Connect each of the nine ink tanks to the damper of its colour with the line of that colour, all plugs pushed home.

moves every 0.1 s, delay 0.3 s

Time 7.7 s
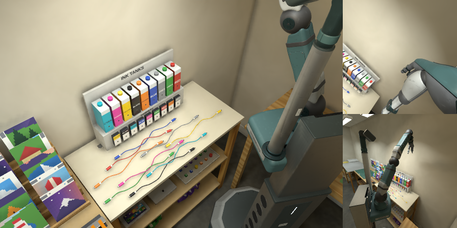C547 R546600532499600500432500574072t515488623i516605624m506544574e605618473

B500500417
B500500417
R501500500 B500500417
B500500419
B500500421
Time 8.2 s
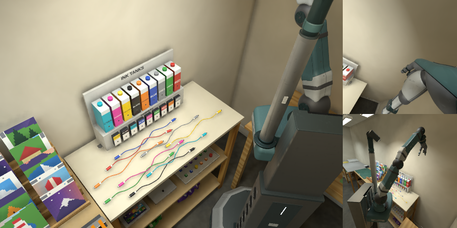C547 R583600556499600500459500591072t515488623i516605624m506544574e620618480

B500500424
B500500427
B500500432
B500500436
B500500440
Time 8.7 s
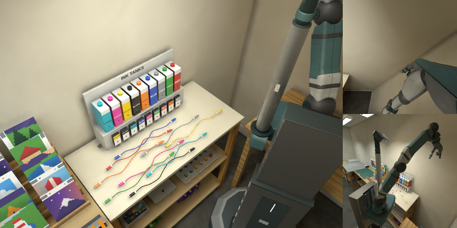C547 R623601566499600500488500599072t515488623i516605624m506544574e637618483

B500500445
R500500500 B500500451
B500500457
B500500462
B500500468
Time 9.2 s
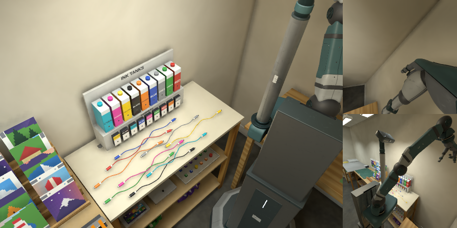C547 R653601566499600500509500600072t515488623i516605624m506544574e650618481

R499499500 B500500475
B500500481
B500500488
hold
R500500499 B495500500
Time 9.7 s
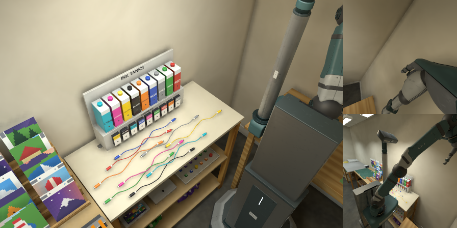C547 R672600562499600500523500597072t515488623i516605624m506544574e657618479

B486500501
B476500500
B466500500
B457500500
B449500500
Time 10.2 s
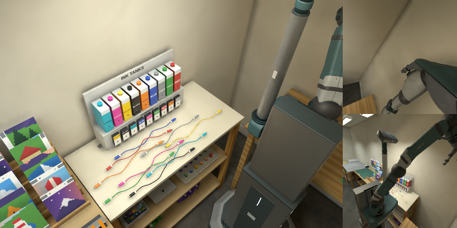C547 R671601560499600500525500597072t515488623i516605624m506544574e656618477

B443500500
B438500499
B434500499
B433500499
B433500500
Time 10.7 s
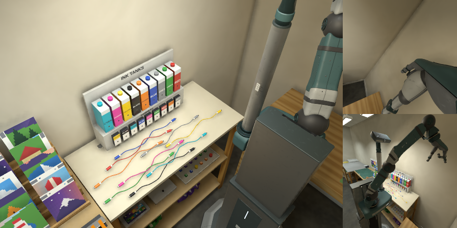C547 R651601542499600500525500597072t515488623i516605624m506544574e638618461

B435500500
B439500500
B444500499
B450500499
B458500500
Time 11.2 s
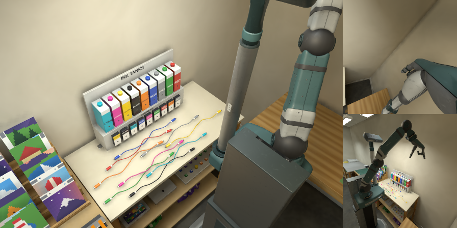C547 R623600518499600500525500597072t515488623i516605624m506544574e610618437

B467500500
B477500500
B488500500
B497500501
B500500505
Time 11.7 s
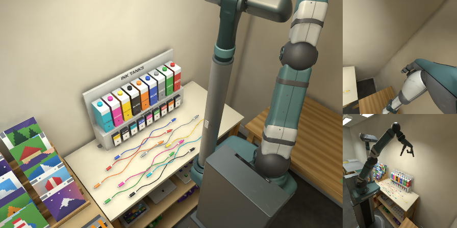C547 R606600502499600500525500597072t515488623i516605624m506544574e591618420

B500500512
B500500519
B500500525
R500500500 B500500531
B500500537
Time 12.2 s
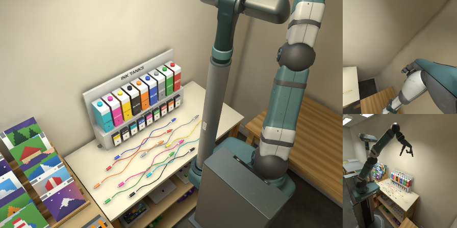C547 R602601502499600500523500597072t515488623i516605624m506544574e588618419

R499500500 B500500543
B500500548
R499500500 B500500553
B500500558
B500500563
